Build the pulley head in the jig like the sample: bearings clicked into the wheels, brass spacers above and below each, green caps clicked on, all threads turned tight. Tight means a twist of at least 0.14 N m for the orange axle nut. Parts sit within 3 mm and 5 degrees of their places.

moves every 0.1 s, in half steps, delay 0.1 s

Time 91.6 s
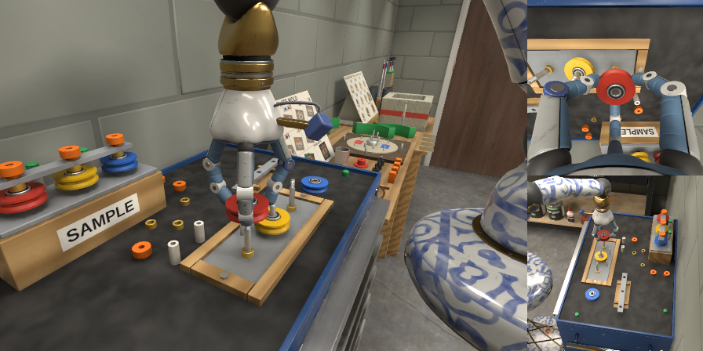C524 R494543337500600500414500450051t500467646i530518646m471517646e565453366

hold
hold
R501502502
R500506504
R500508504
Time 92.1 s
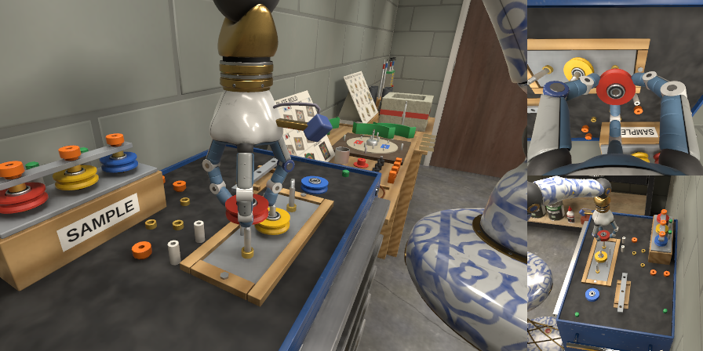C524 R494543337500600500414500450051t500467646i530518646m471517646e565453366

R501508502
R500512500
R500514500
R500520500
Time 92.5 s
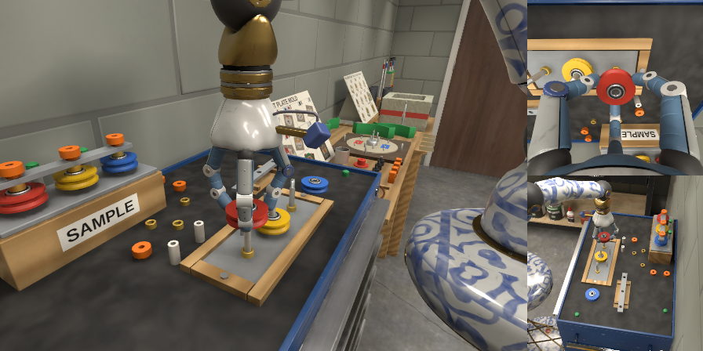C524 R494546338500600500414500450051t500467646i530518646m471517646e564453367

R502526499
R502530499
R500528500
R500528500
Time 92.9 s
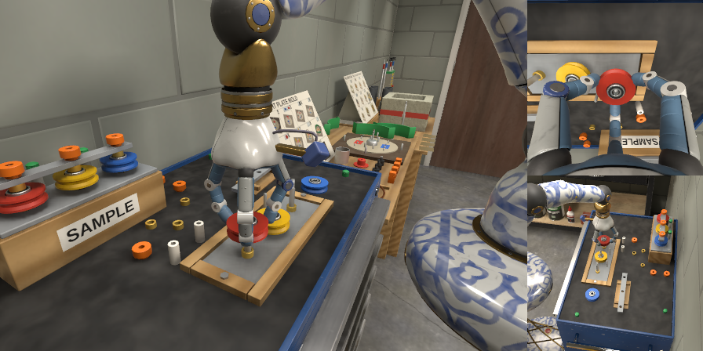C524 R494552338500600500414500450051t500467646i530518646m471517646e562455367

R500528500
R500524500
R500518500
R500512500
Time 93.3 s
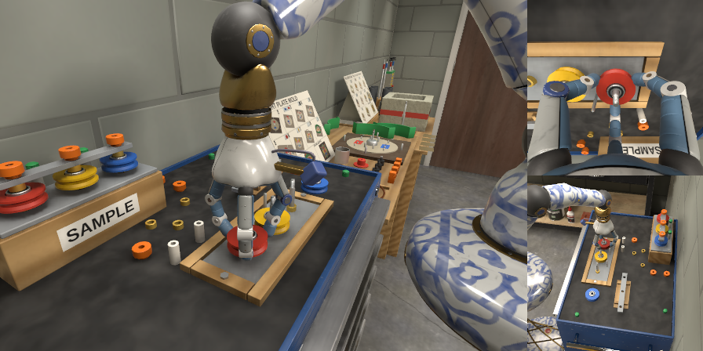C524 R494557338500600500414500450051t500467646i530518646m471517646e560456367

R500506500
R501502502
hold
hold
hold
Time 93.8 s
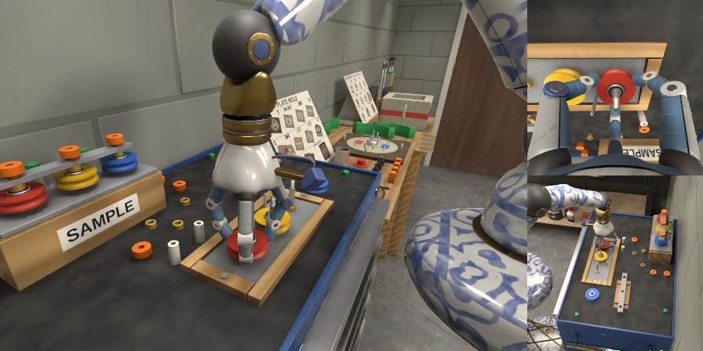C524 R494558338500600500414500450051t500467646i530518646m471517646e559457367

R500500500500498500500t500504499i495497499m505497499
R500500500500494500500t500499500i499500500m501500500
Ri501500500m499500500
Rt500498500i501501500m499501500
Rt500498500i502501500m498501500
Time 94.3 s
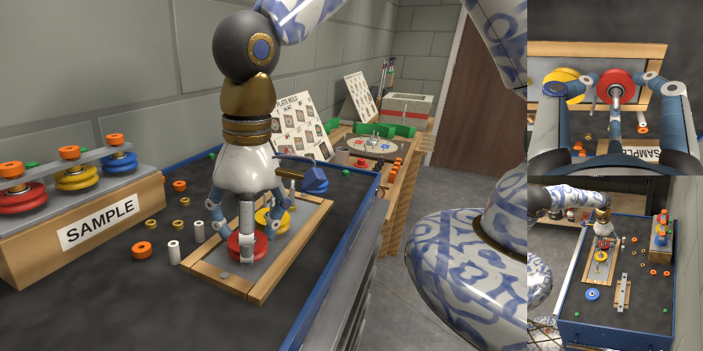C524 R494559338500600500415500447054t500466647i531518647m470517647e559457368

R500496500t500497500i502502500m498502500
R500484500500504500500t500495500i504502500m496503500
R501470502500506500500t500495500m496502500
R505450509i502501500
R512436521500500500500
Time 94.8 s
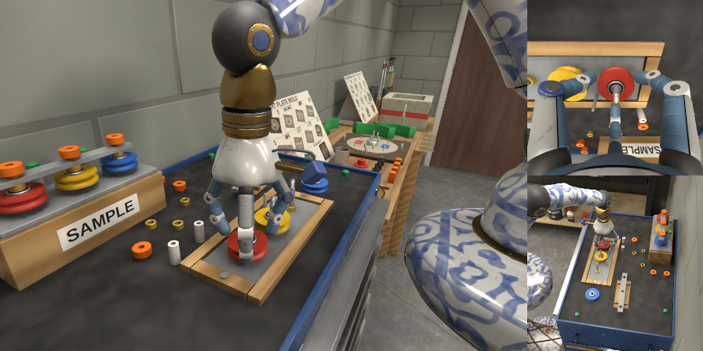C524 R494555338500600500414500449063t500460647i535520647m466520647e561456367

R529442549500496500500
R544458577500492500500
R555482595500492500500e569472519
R557500600499492498500
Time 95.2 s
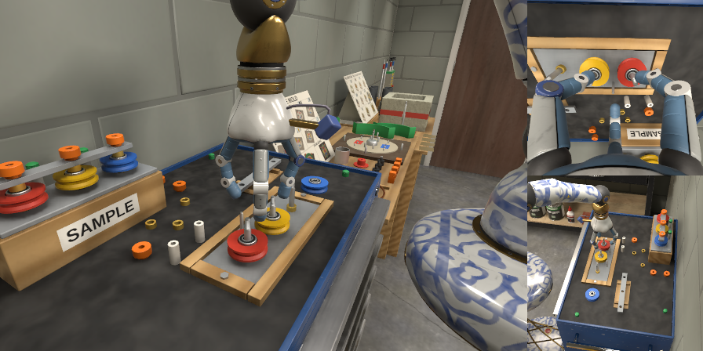C524 R500544347499600500415500447066t500459647i535520647m465520647e572450368

R557508600501492497500
R557508600502492499500
R559508600502492499500
R557508600501492497500
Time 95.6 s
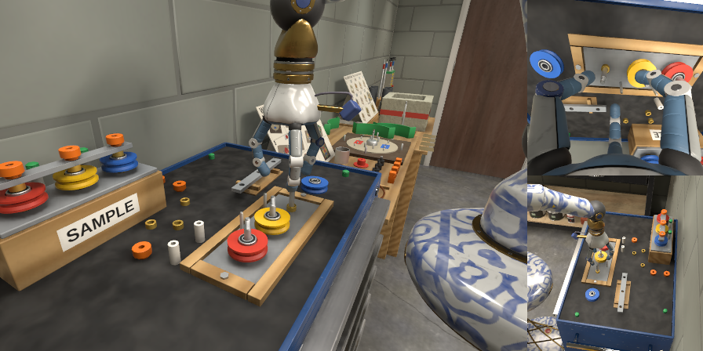C524 R511545368499600500418499442066t500459647i535520647m465520647e584445370

R557510600501492497500
R555514595500492500500
R544520577502492499500
R534526556
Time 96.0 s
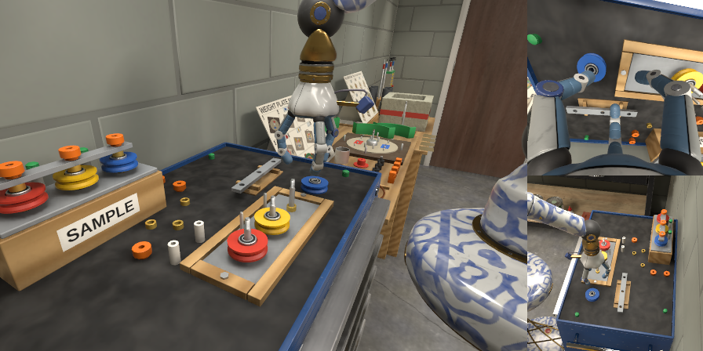C524 R523547389500600499422499437066t500459647i535520647m465520647e592444372

R515526529502498499500
R507522512
R501514504
R500508500
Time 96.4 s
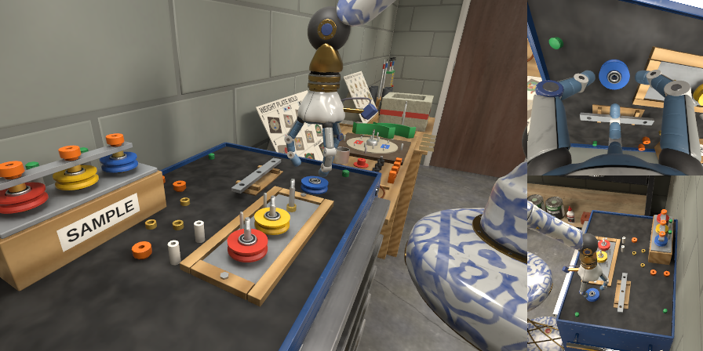C524 R528552397500600500423500436066t500459647i535520647m465520647e592445375

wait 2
R500500500
hold
Rt500497500i503501500m498501500
R500508500m497502500
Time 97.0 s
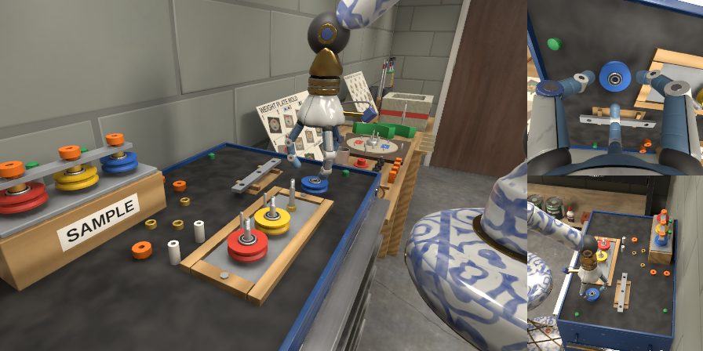C524 R528554397500600500423500436066t500459647i535520647m465520647e592445376

R500516500
R500522500i501501500
R500522500
R500520500
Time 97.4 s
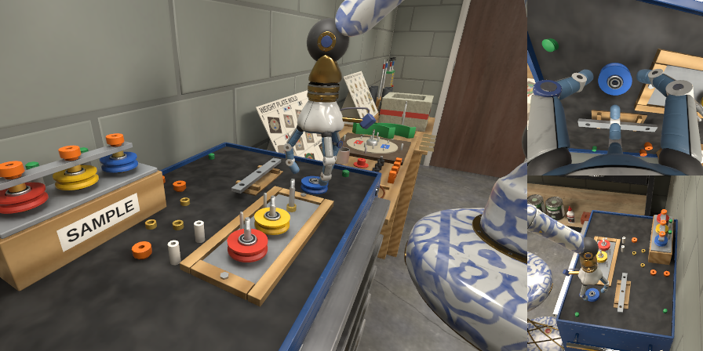C524 R528557397500600500423500436071t500456647i538521647m462522647e591446378

R500520500500498500500
R500520500
R500518500500500500500
R500514500
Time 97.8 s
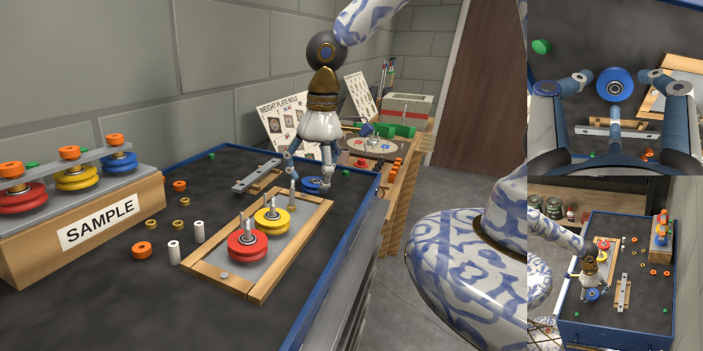C524 R528561397500600500424500435071t500456647i538522647m462522647e589447380

R500508500
R500502500
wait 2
R500500500t500505500i496498500m504497500
hold
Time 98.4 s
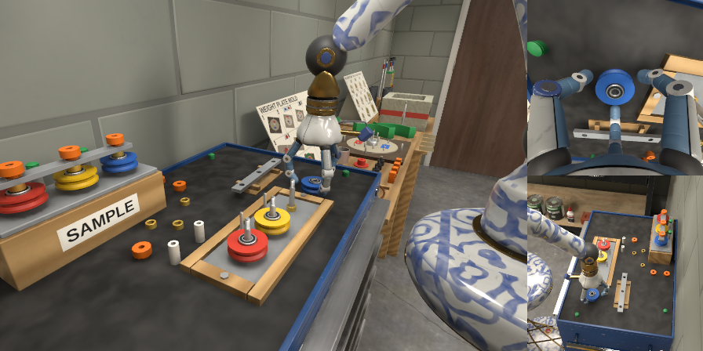C524 R528563397500600500424500435071t500456647i538522647m462522647e588448381

Rt500505500i496497500m504498500
Rt500505500i496497500m505498500
Rt500505500i496497500m505498500
Rt500505500i495498500m504497500
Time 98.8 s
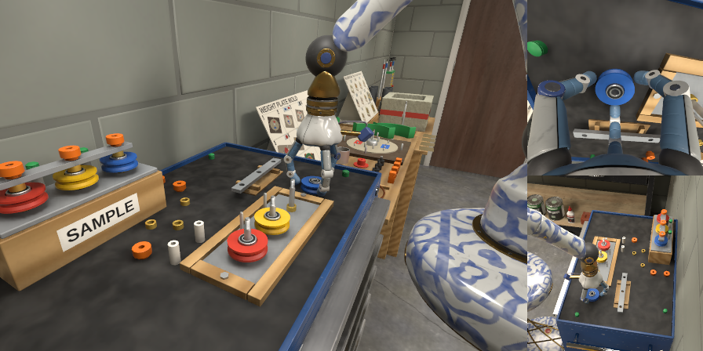C524 R528563397500600500424500435061t500462647i533519647m466520647e588448381

Rt500505500i495498500m504497500
Rt500501500i495498500m501499500
Rt500503499i496498499m504498499
Rt500506498i493495497m509495497
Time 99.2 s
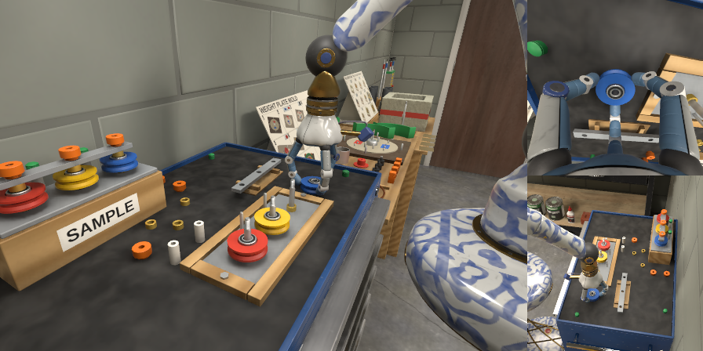C524 R528563397500600500424500435053t500466647i529517647m469518647e588448381

Rt500509497i491494496m512494496
Rt500508498i491494497m511494497
R500494500
R500484500e510496498
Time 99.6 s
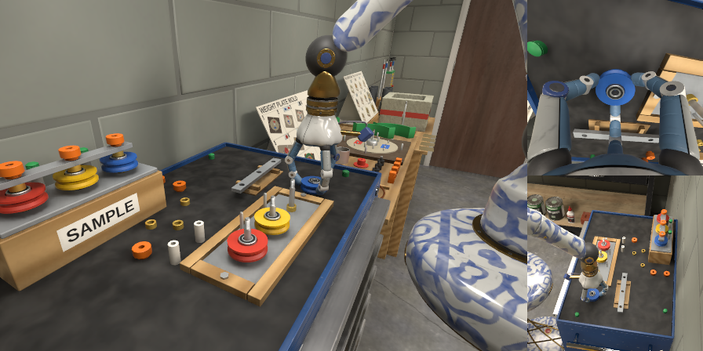C524 R528563397500600500424500435051t500467646i529517646m470517646e588448381

R499468496
R496452491500502500500
R486440473500506500500
R470434447500510500500
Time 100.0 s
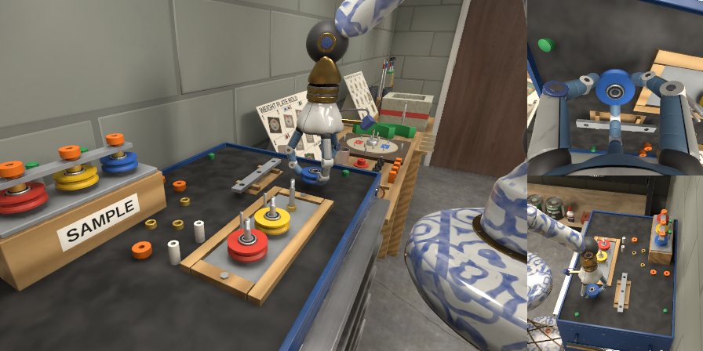C524 R527555395500600500423500436051t500467647i529516646m471517646e591446378

R457438424500514500500
R450452412500516500500
R454468417498516501500
R461478431498512501500
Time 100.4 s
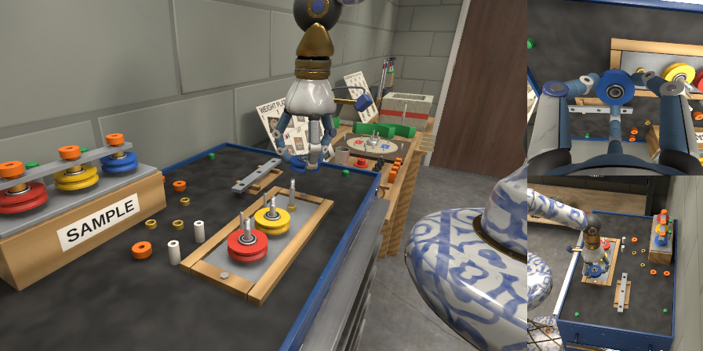C524 R518544379500600501417500444051t500467647i529516646m471517646e590444370

R473490452498508501500
R482498470500506500500
R492504484
R495506493
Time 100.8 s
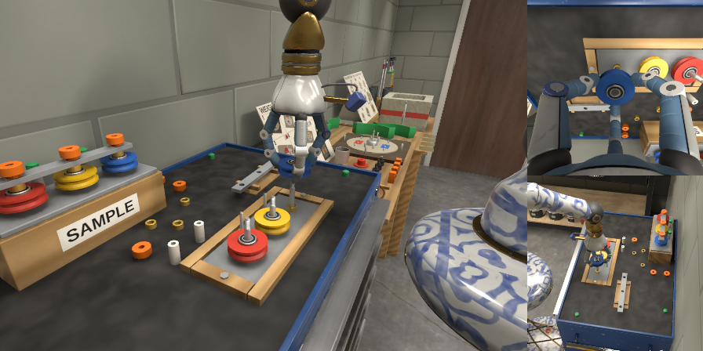C524 R513542370500600501414501449051t500467647i529516646m471517646e587444368

R499506498498500501500
R500502500
hold
hold
R501502502
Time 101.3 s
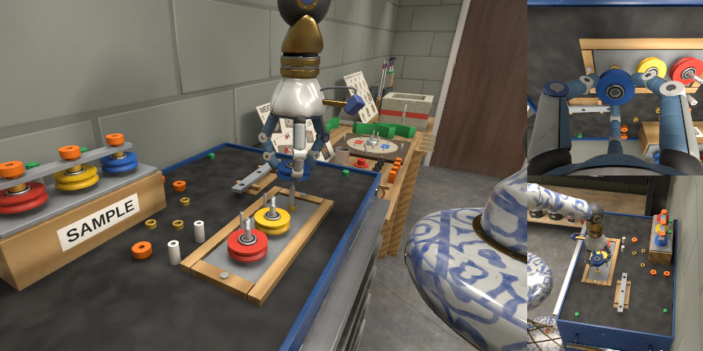C524 R513543370500600500414500449051t500467647i529516646m471517646e586445369

R501506502
R501508502
R500508500
R500512500
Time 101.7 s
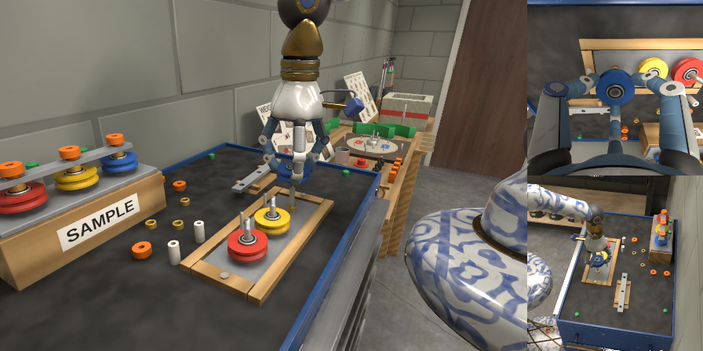C524 R513544370500600500414500450051t500467647i529516646m471517646e586445369

R500516500
R500520500
R500524500
R500528500
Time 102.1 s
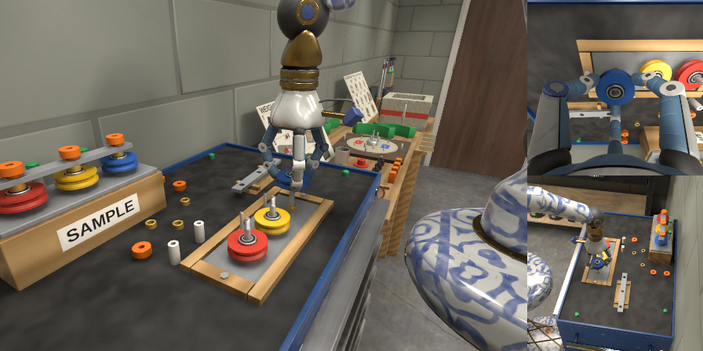C524 R513548370500600500414500449051t500467647i529516646m471517646e584446371

R500528500
R500528500
R500528500
R500524500
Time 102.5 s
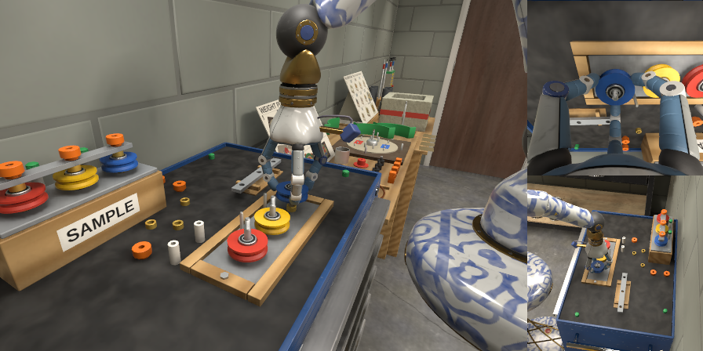C524 R513555370500600500414500450051t500467647i530516646m471517646e581447373

R502520499i490495497m509494497
R500512500
R500506500
hold
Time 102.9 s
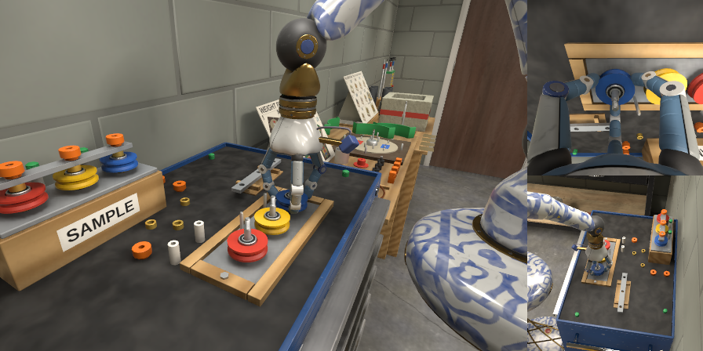C524 R513558370500600500414500449051t500467647i529517646m471517646e579448374

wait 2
R500500500500498500500t500504499i495498499m505497499
R500500500500494500500t500499500i499500500m501500500
Ri501500500m499500500e501502508
Rt500498500i501501500m499501500
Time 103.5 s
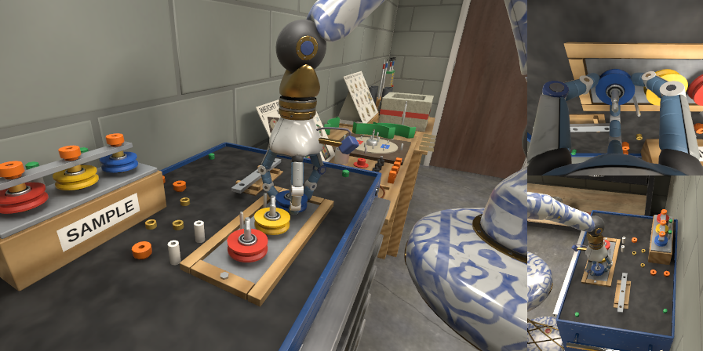C524 R513559370500600500415500448053t500466647i530517647m470517647e579449375

Rt500498500i502501500m498501500
R500496500t500497500i502501500m498501500
R500484500500504500500t500495500i504503500m496502500
R498470501500506500500
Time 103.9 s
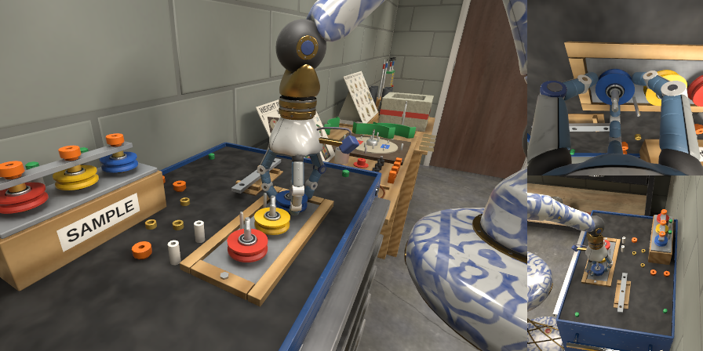C524 R513558370500600500415500447057t500463647i532518647m468518647e579449375

R490452502
R476442505
R448462509
R421490512
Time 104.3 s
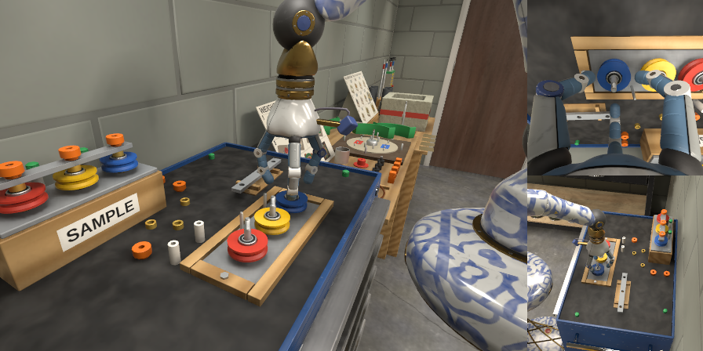C524 R510549370500600500414500450065t500459647i535520647m465520647e582447373

R405510514
R403514515
R407514514
R408516516
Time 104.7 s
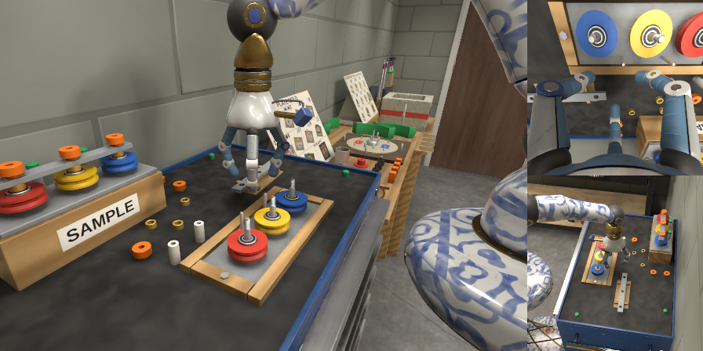C524 R493549373501600500414501449065t500459647i535520647m465520647e568456380

R407516514
R408516516
R419514513
R433512510
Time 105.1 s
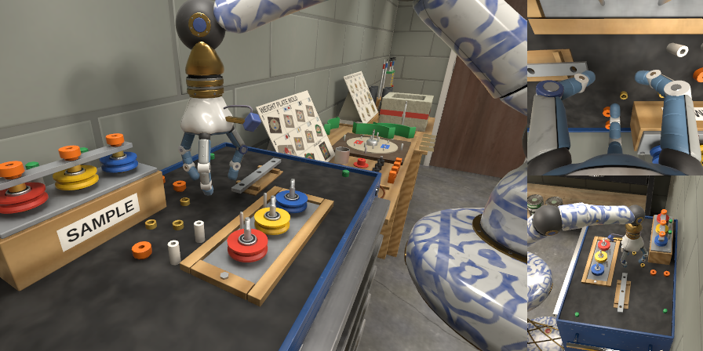C524 R473552376501600500414501449065t500459647i535520647m465520647e552469381

R453506507
R472504504
R484502502
R492500501
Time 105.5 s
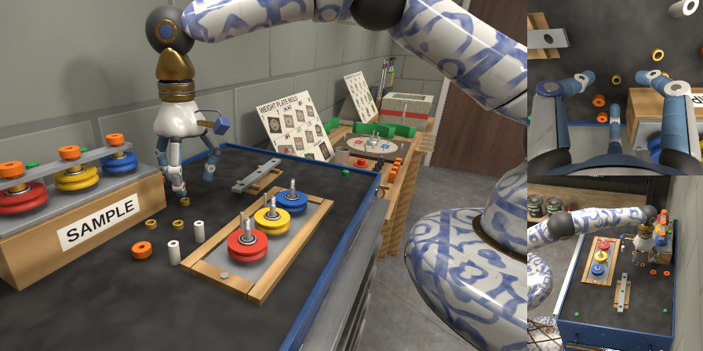C524 R463554378501600500414501449065t500459647i535520647m465520647e543478379

R496500501
hold
hold
hold
R500506500t500506500i495497500m505497500
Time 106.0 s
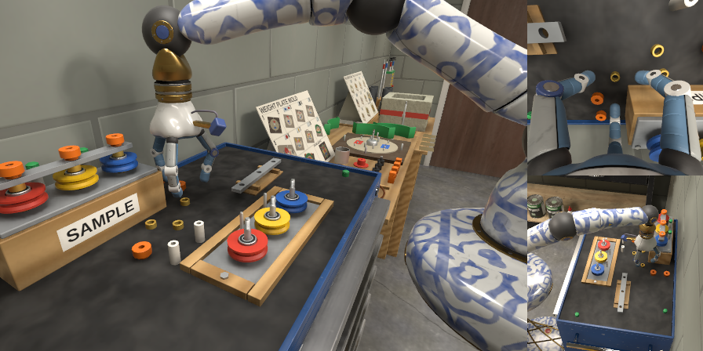C524 R462554378500600500414500449065t500459647i535520647m465520647e542479379

R500512500t500511500i490494500m510494500
R500514500t500512500i490494500m511494500
R500512500t500512500i490494500m511494500e498508507
R500514500t500503499i496497499m505498499
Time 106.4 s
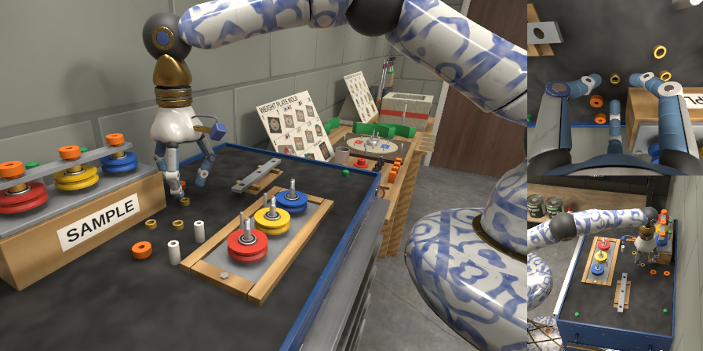C524 R462556378500600500414500449044t500470647i526515647m474515647e542480379

R500514500t500510497i487492495m513493495
R500514500t500503500i497498500m503498500
R502514499t500506498i493496497m507495497
R503514501t500498501i503502502m497502502
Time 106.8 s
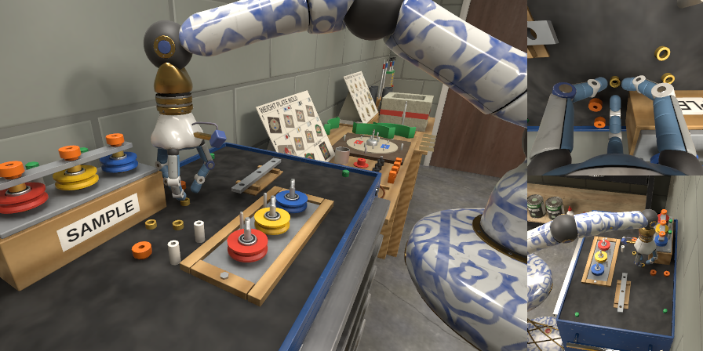C524 R462559378500600501414500449025t500478646i518510645m483510645e542481380

R500514500
R500514500t500498502
R500512500m498501501
R500510500
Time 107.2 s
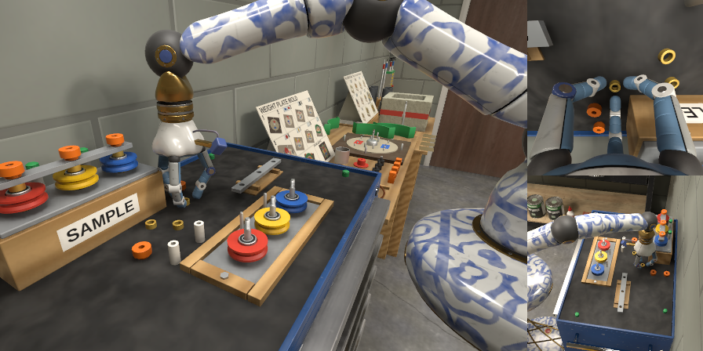C524 R462563378500600500414500449029t500477646i520511646m481511646e541482381

R500506500
hold
hold
R500502500500498500500t500505500i497498500m504497500
R500502500500496500500
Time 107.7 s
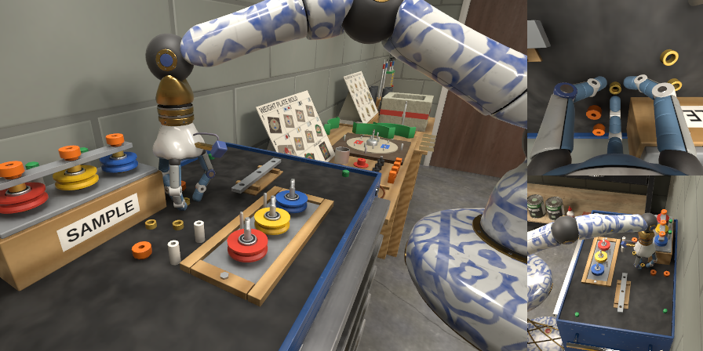C524 R462564378500600501414500449029t500477647i520511646m480511647e541482381

R500502500500496500500t500505500i496498500m504497500
Rt500505500i496498500m505498500
Rt500505500m504498500
Rt500505500i496498500m505498500
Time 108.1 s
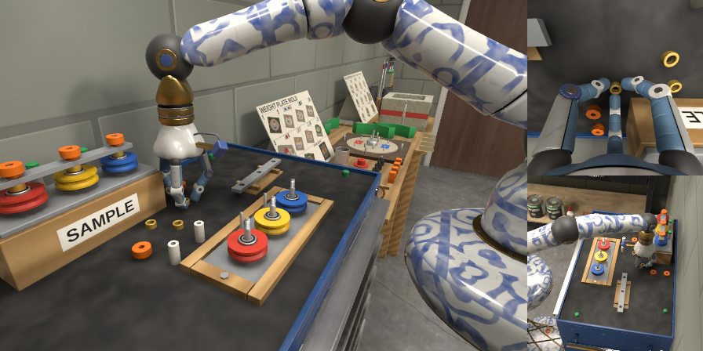C524 R462564378500600501415501447018t500484647i516509646m485508647e541483381

Rt500505500i496498500m505497500
R499500498t500502499i499499499m502499499
R503494497500502500500t500504498i496498498m505497497
R509484495500504500500
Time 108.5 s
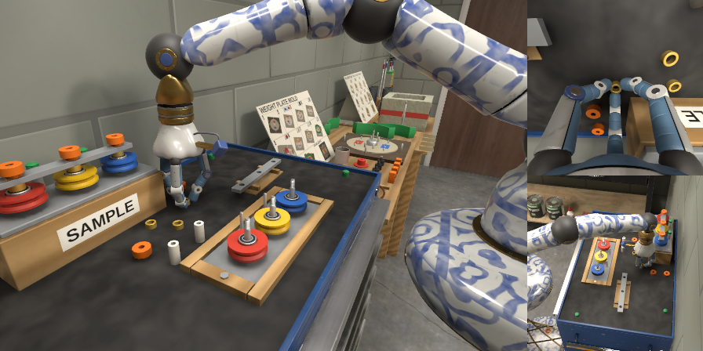C524 R462563378500600501415501448015t500486647i515509647m487508647e541482381

R525472486500504500500t500503498
R542466476m504497498
R565460463
R583456454
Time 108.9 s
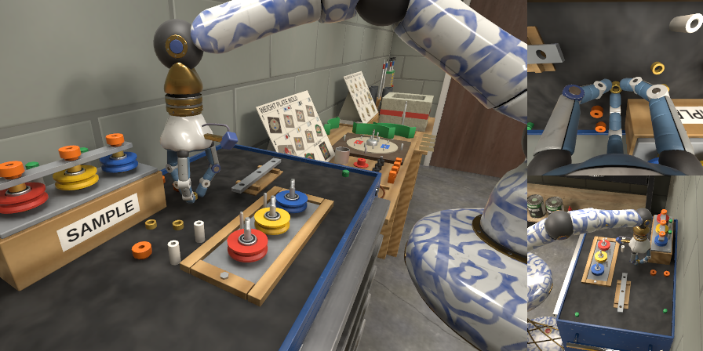C524 R468558374500600501414500449014t500486647i514508646m488507647e545476380

R591454447
R591456447e573430483
R593456446
R592458448
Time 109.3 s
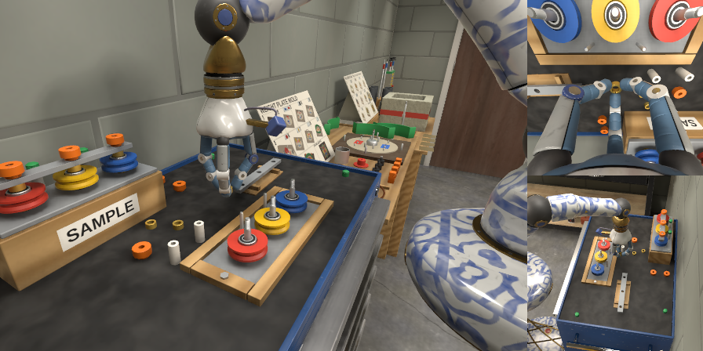C524 R487549363499600501414500450014t500486647i514508646m488507647e560460377

R575468455
R558480466
R538492477
R525500486
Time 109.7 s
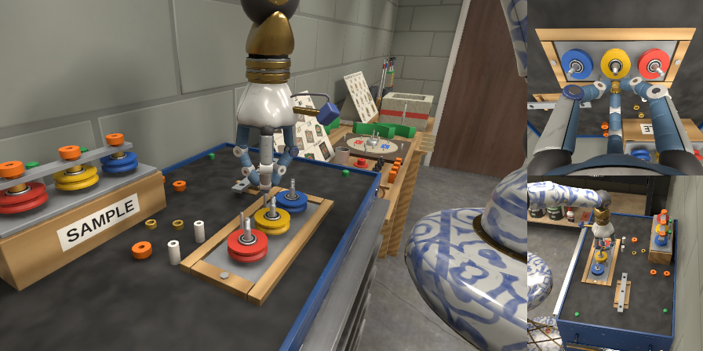C524 R501543355499600501414500450014t500486647i514508646m488507647e574449370

R511504494
R503504497
hold
R500500500
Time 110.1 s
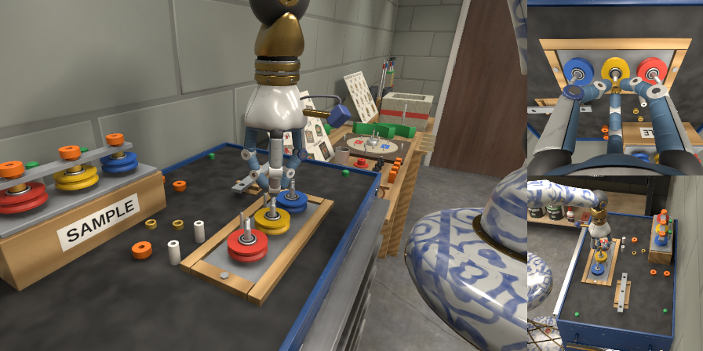C524 R503544354500600501414500450014t500486646i514508646m488507647e576448369

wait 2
R499502503i497497498m504498498
R499504503
R499506503
R500508500
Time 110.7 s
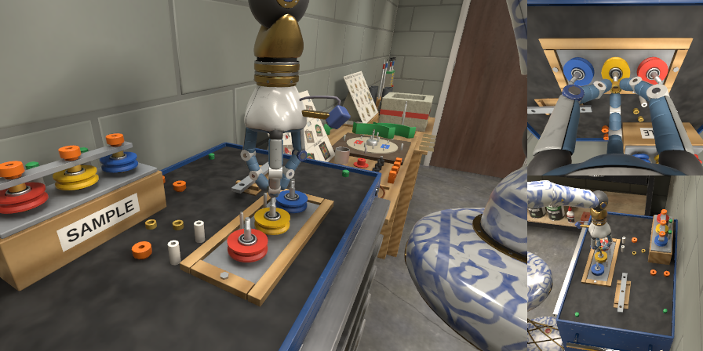C524 R503544354500600501414500450014t500486647i514508646m488507647e576448369

R500512500
R500514500
R500518500
R502520499
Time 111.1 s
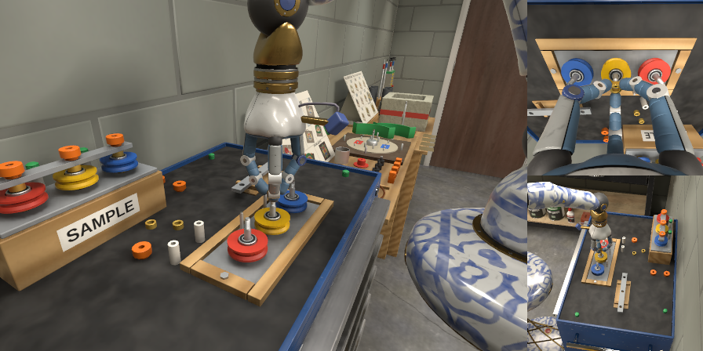C524 R503547354500600501414501450014t500486647i515508646m488508647e575449370

R502520499
R500520500
R498520501
R500518500
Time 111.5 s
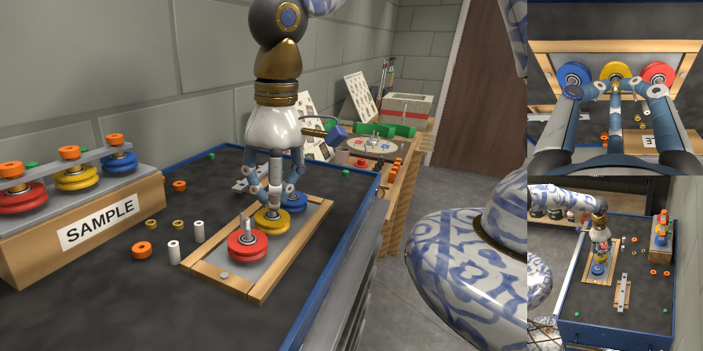C524 R503551354500600501414501450014t500486647i515508646m488508647e573450371

R500512500i496499498m503497498
R500506500
hold
hold
